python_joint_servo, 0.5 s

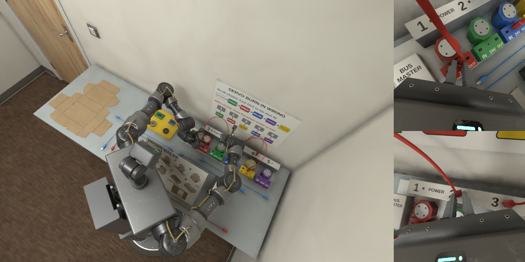R joints 77 -12 -83 43 -51 -13 81, 668 161 110, 34 45 -82, 80 -60 0, 14. L joints 78 42 -103 127 -59 -52 147, 498 210 83, 57 -15 -81, -25 -97 0, 14. Torso joints 759. Base. Camera 96 -287 1404, 27 39 -88, 88 -47 6
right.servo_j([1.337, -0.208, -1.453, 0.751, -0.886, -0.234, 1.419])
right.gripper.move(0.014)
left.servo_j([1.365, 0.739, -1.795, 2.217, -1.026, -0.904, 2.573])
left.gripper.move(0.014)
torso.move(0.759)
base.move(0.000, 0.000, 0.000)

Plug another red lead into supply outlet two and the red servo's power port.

right.servo_j([1.327, -0.210, -1.459, 0.740, -0.873, -0.231, 1.407])
right.gripper.move(0.000)
left.servo_j([1.323, 0.751, -1.789, 2.212, -0.968, -0.954, 2.506])
left.gripper.move(0.000)
